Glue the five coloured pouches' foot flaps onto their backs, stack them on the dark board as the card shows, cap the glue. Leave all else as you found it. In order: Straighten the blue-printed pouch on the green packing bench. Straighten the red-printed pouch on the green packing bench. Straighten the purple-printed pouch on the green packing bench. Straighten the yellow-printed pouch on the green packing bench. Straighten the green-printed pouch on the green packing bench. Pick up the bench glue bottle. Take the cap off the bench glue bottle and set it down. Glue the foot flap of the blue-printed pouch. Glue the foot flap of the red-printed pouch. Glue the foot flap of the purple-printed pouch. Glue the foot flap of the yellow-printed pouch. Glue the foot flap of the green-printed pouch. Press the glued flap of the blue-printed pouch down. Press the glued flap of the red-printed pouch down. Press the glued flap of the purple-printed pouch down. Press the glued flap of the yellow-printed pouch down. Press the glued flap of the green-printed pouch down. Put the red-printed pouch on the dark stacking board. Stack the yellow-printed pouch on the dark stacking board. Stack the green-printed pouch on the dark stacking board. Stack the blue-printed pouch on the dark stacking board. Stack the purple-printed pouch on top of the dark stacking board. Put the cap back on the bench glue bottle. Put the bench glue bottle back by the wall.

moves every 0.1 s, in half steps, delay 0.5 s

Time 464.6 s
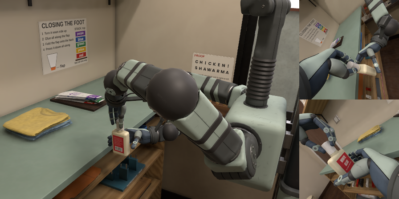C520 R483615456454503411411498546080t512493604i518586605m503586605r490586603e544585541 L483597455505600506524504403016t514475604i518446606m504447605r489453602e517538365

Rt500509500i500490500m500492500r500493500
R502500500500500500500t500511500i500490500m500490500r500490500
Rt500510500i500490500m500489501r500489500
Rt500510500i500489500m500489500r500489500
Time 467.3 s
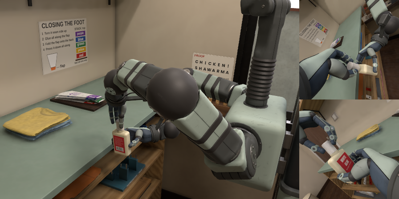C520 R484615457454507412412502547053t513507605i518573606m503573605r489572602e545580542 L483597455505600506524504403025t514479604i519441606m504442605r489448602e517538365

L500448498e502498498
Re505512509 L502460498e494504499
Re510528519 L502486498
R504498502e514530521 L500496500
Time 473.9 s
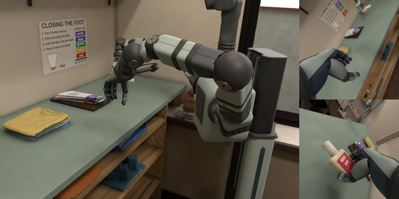C520 R456609628500600500484500401053t513506604i517572605m503572605r489572602e522561618 L479582470502600507568504427040t513487604i518434605m503435605r489434602e555538408

hold
hold
hold
hold
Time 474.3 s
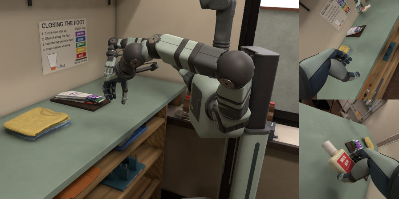C520 R449608628500600500489500401053t513506604i517572605m503572605r489572602e516561621 L479582471502600507571504430040t513487604i518434605m503435605r489434602e557538413

R504502496
R502528498
R500558500
R500572500
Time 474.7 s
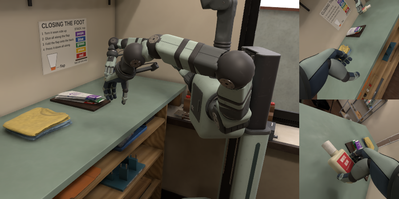C520 R449609628500600500489500401053t513506604i517572605m503572605r489572602e516561621 L479582471502600507571504430040t513487604i518434605m503435605r489434602e556537413

R502568498
R502544498502500500500
R502520498
R502508498
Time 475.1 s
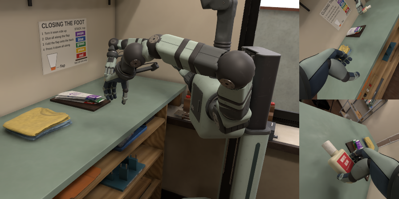C520 R449611628500600500489500401053t513506604i517572605m503572605r489572602e515562622 L479582470502600507571504430040t513487604i518434605m503435605r489434602e556537413

R504512498t499512500i500494500m500498500r500499500
Rt500504500i500498500m500499500
Rt501500500i500501500m500501500r500501500
Rt501500500
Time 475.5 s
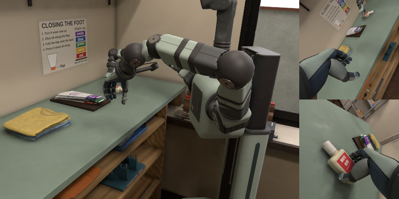C520 R449625628500600500489500401053t513506604i517572605m503572605r489572602e514567623 L479582471502600507571504430040t513487604i518434605m503435605r489434602e556537413

Rt501500500i500501500m500501500r500502500
Rt500499500i500501500m500502500
Rt500497500i500503500m500504500r500504500
Rt500493500i500506500m500509500r500507500
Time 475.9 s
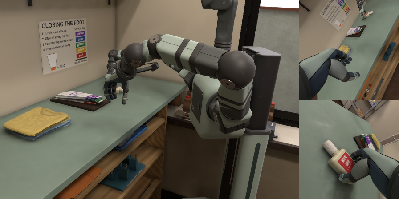C520 R449626628500600500489500401054t512505604i517572605m503572605r489572602e513567623 L479582470502600507571504430040t513487604i518434605m503435605r489434602e556537413

R502500498t500491500i500509500m500514500r500509500
Rt500492500i500509500m500516500r500508500
Rm500514499r500506500
Ri500502500m501510499
R502494498
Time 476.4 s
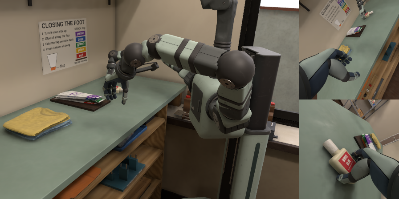C520 R449627628500600500489500401059t513502604i517575605m503574605r489575602e513567623 L479582471502600507571504430040t513487604i518434605m503435605r489434602e556537413

R502460498m501501500
R502430498500506500500m500494501
R502444496500542500500m499492501
R502478496502582500500m499493501
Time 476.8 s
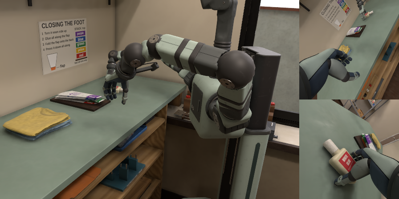C520 R449627628500600500489500401080t513493604i517586605m503591604r489585602e513568623 L479582471502600507571504430040t513487604i518434605m503435605r489434602e556537413

R504496498502602500500
R504498498502604502500
R502498498502604502500e561438488
R502498500502606500500
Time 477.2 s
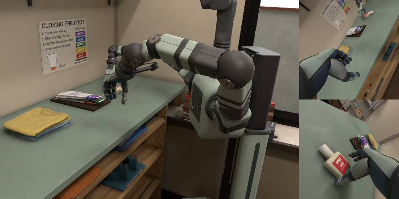C520 R448618628500600500483500401080t513493604i517586605m504591605r489586602e515565622 L479582471502600507571504430040t513487604i518434605m503435605r489434602e556537413

R504500500502604500500e518446455
R502498500502604500500e489440427
R500496498502604502500
R500496498502604502500
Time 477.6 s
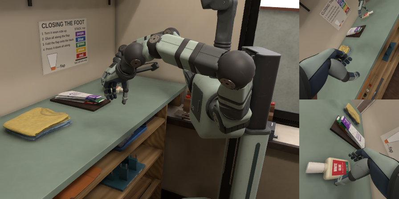C520 R449617628500600500420500439079t513493604i517586605m503586605r489586602e528547621 L479582471502600507571504430040t513487604i518434605m503435605r489434602e556537413

R500498498502604500500
R500498498500604500500
R500498498502604502500
R500498498502606502500
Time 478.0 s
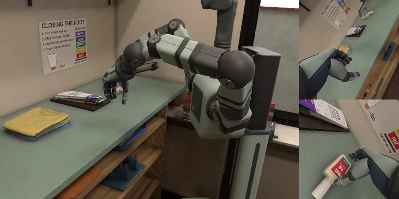C520 R449618629501600500401501514079t513493604i517586605m503586605r489586602e534535612 L479582471502600507571504430040t513487604i518434605m503435605r489434602e556538413

R500498498500604500500
R500500498500598500500
R500500498500562500500
R502500498
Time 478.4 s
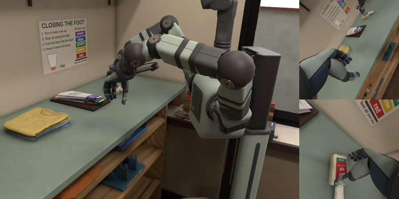C520 R449617628500600500439500580079t513493604i517586605m503586605r489586602e524530596 L479582470502600507571504430040t513487604i518434605m503435605r489434602e556537413

hold
hold
hold
hold
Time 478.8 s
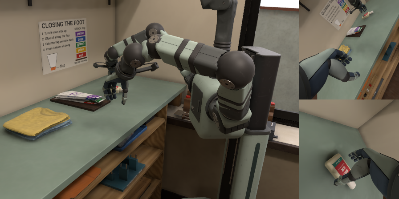C520 R449618628500600500507500600079t513493604i517586605m503586605r489586602e507539583 L479582470502600507571504430040t513487604i518434605m503435605r489434602e556537413

R500500502
hold
hold
hold
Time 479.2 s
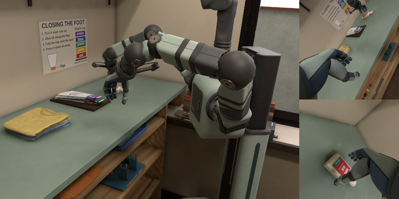C520 R449617628500600500511500599079t513493604i517586605m503586605r489586602e505541581 L479582470501600507571504430040t513487604i518434605m503435605r489434602e556537413

R506516499510504499500
R510532499518508498500
R508540499514506499500
R504538500
R504524500
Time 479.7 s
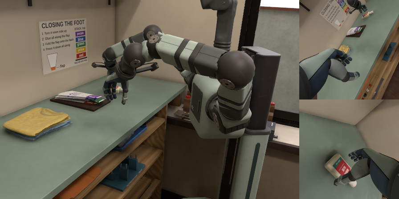C520 R449618628500600500511500599079t513493604i517586605m503586605r489586602e505541581 L479582470502600507571504430040t513487604i518434605m503435605r489434602e556537413

hold
R502500500
Rt500503500i500497500m500498500r500498500
Rt500507500i500494500m500495500r500495500
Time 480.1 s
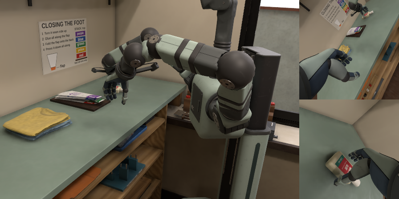C520 R450623628501600509515491599079t513493604i517586605m503586605r489586602e501544579 L479582470502600507571504430040t513487604i518434605m503435605r489434602e556537413

Rt500510500i500491500m500492500r500492500
Rt500512500i500490500m500490500r500490500
Rt500512500i500490500m500489500r500489500
Rt500507500i500490500m500489500r500489500
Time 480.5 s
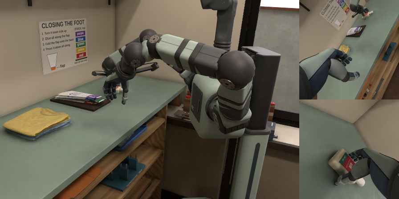C520 R450627628501600509515491599079t513493604i517586605m503586605r489586602e500546580 L479582470502600507571504430040t513487604i518434605m503435605r489434602e556537413

Rt500502500i501500500m500495500r500495500
Rt500507500i500499500m500501500r501500500
Rt500514500i500497500m500501500r501500500
Rt500520499i500492500m500498499r500499500
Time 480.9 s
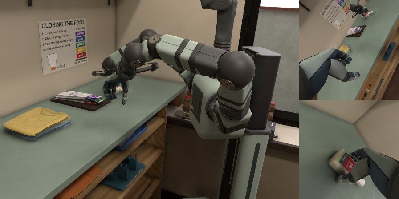C520 R450627628501600509515491599062t513502604i517576605m503578605r489578602e500546580 L479582470502600507571504430040t513487604i518434605m503435605r489434602e556537413

Rm500496499
Ri500491500r500498500
hold
hold
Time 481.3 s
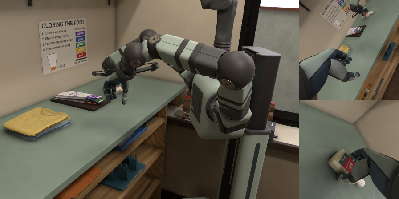C520 R450627629501600509515491599055t513504604i518572605m503572606r490572602e501546580 L479582470502600507571504430040t513487604i518434605m503435605r489434602e556537413

R499472514500490500500
R493448528500480500500
R491456537500470500500
R488480541502464500500
R486496543500462500500
R486498543500462500500
R486498545500462502500
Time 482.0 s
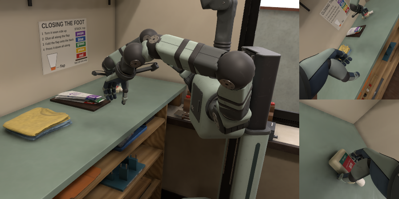C520 R449625629501600508512491599053t513506604i518572606m503572605r490572602e502545580 L479582470502600507571504430040t513487604i518434605m503435605r489434602e556538413

R488498543500462502500
R488498543500462500500
R486498543500462500500
R484496543500462502500
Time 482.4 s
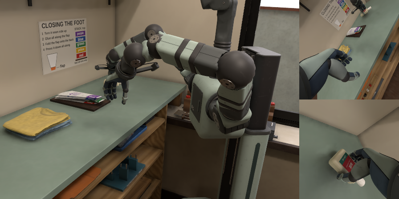C520 R447619638499600509487491599053t513506604i518572606m503572605r490572602e507540586 L479582470502600507571504430040t513487604i518434605m503435605r489434602e556537413

R486498543500462502500
R488496543500462500500
R488496543500464500500
R486498543500462502500
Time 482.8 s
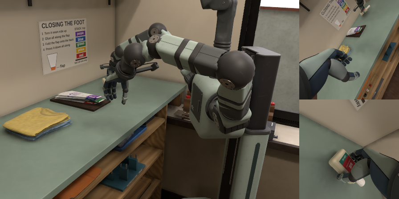C520 R443620648497600508459491591053t513506604i518572606m503572605r490572602e511540595 L479582470502600507571504430040t513487604i518434605m503435605r489434602e556537413

R486498543500462502500
R486498543500462500500
R484498543500462500500
R484500543500462500500
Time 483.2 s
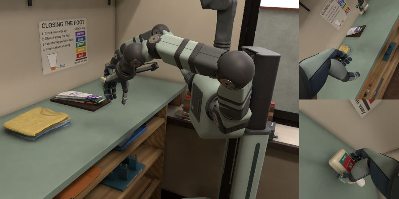C520 R439620657495600507435491576053t513506604i518572606m503572605r490572602e515542605 L479582471502600507571504430040t513487604i518434605m503435605r489434602e556537413

R482504541500464502500
R477518532500474502500
R476528524500486502500
R487522511
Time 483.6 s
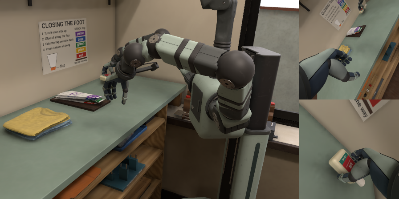C520 R436620667493600505416491554053t513506604i518572606m503572605r490572602e517549614 L479582471502600507571504430040t513487604i518434605m503435605r489434602e556537413

R498510502
R502502498
R504504498t500513500i500493500m501497500r500498500
R504506498t500504500i500498500m500499500r500499500
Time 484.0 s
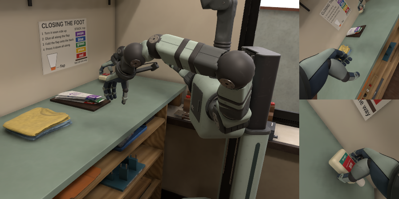C520 R431622676492600503405491531053t513506604i518572606m503572605r490572602e514566623 L479582471502600507571504430040t513487604i518434605m503435605r489434602e556538413

R504506498500500498500t500499500i500501500m500501500r500501500
hold
Rt500499500m500501500r500501500
Rt500498500i500501500m500501500r500501500
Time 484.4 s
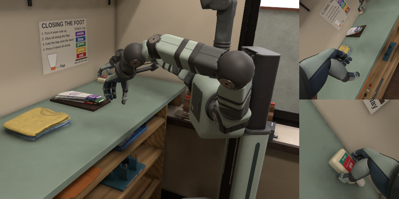C520 R429626677491600503405491529053t513506604i518572606m503572605r490572602e512575624 L479582470502600507571504430040t513487604i518434605m503435605r489434602e556538413

Rt500496500i500503500m500503500r500503500
Rt500491500i500507500m500506500r500506500
Rt500489500i500507500m500506500r500506500
R504504498t500488499i500504500
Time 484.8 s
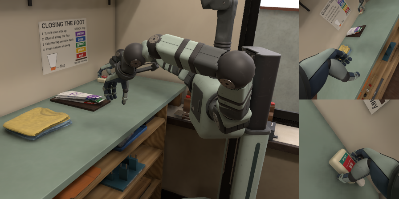C520 R429626677492600503405491529056t513506604i518574605m503574605r489574602e512576624 L479582470502600507571504430040t513487604i518434605m503435605r489434602e556537413

Rt501490499
Ri500499500
hold
Rt500499500
Rt500501500
Rt500502500
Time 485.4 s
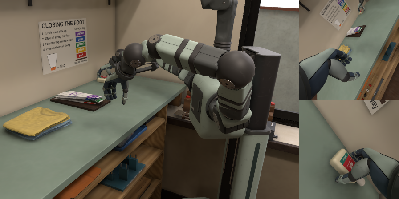C520 R429626677492600503405492529070t512498605i518582606m503581605r489580602e512576624 L479582470502600507571504430040t513487604i518434605m503435605r489434602e556537413

Rt500503500
R504496498500500502500t500504500
R509460495501500506500t500505500
R519422492505500511500
R544414482505500513500
R568428476503500510500e562388484
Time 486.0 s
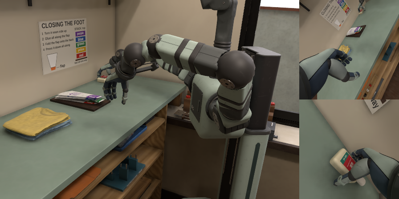C520 R429627677492600503405492529075t513493604i518581606m503581605r489581602e512575624 L479582470502600507571504430040t513487604i518434605m503435605r489434602e556537413

R583438474501500508500t500500501
R587442474501500506500
R564460480502500504500e548442476
R529482491e515476485
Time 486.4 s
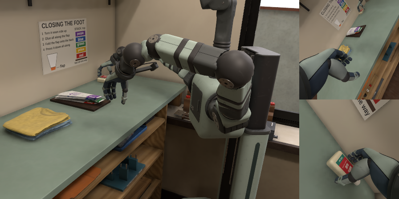C520 R430619677488599504405487529070t513498604i518581606m503581605r489581602e515566623 L479582471502600507571504430040t513487604i518434605m503435605r489434602e556537413

R504498496
hold
hold
hold
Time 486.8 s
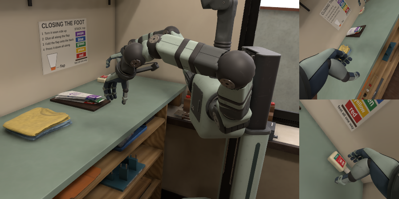C520 R446605672481598506406480529070t513498605i518581606m503581605r489581602e530543619 L479582470502600507571504430040t513487604i518434605m503435605r489434602e556537413

hold
R504494496
hold
hold
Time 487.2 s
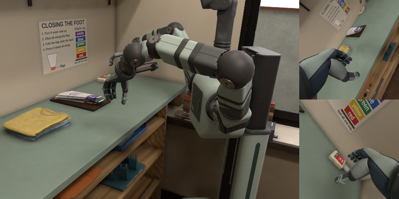C520 R450603671480598506407479529070t513498605i518581606m503581605r489581602e533540617 L479582471502600507571504430040t513487604i518434605m503435605r489434602e556537413

hold
hold
hold
hold
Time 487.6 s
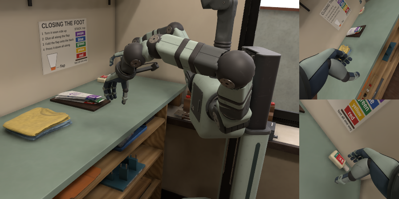C520 R450603671480598506406479529070t513498605i518581606m503581605r489581602e533539617 L479582471502600507571504430040t513487604i518434605m503435605r489434602e556537413

hold
hold
hold
hold
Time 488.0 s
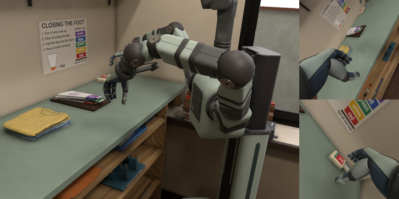C520 R450603671480598506406479529070t513498605i518581606m503581605r489581602e533539617 L479582471502600507571504430040t513487604i518434605m503435605r489434602e556537413

hold
hold
hold
hold
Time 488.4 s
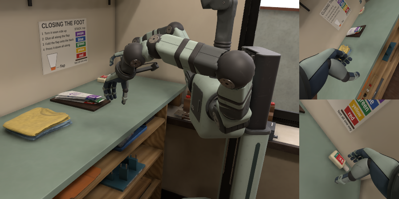C520 R450603671480598506406479529070t513498605i518581606m503581605r489581602e533539617 L479582471502600507571504430040t513487604i518434605m503435605r489434602e556537413

done
